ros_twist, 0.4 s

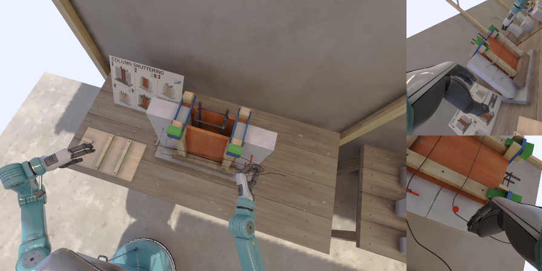R 694 -428 373, 79 -55 -28, 60 77 19, 0, tips 15 44 123, 21 52 125, 4 50 124. L 556 236 363, 50 -28 -82, -57 61 -56, 66, tips 15 -6 125, 21 -87 126, 4 -87 126. Base. Camera 459 -261 1203, 35 8 -93, 29 -96 2

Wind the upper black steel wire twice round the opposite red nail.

right_twist: {linear: {x: -0.008, y: 0.041, z: 0.006}, angular: {x: -0.68, y: -0.20, z: 0.06}}
right_gripper: {position: 0.000}
right_thumb: {thumb_x: 0.000, thumb_y: 0.000, thumb_z: 0.000}
right_index: {index_x: 0.000, index_y: 0.000, index_z: 0.000}
right_middle: {middle_x: 0.000, middle_y: 0.000, middle_z: 0.000}
left_twist: {linear: {x: 0.000, y: 0.000, z: 0.000}, angular: {x: 0.00, y: 0.00, z: 0.00}}
left_gripper: {position: 0.066}
left_thumb: {thumb_x: 0.000, thumb_y: 0.000, thumb_z: 0.000}
left_index: {index_x: 0.000, index_y: 0.000, index_z: 0.000}
left_middle: {middle_x: 0.000, middle_y: 0.000, middle_z: 0.000}
cmd_vel: {linear: {x: 0.000, y: 0.000}, angular: {z: 0.000}}
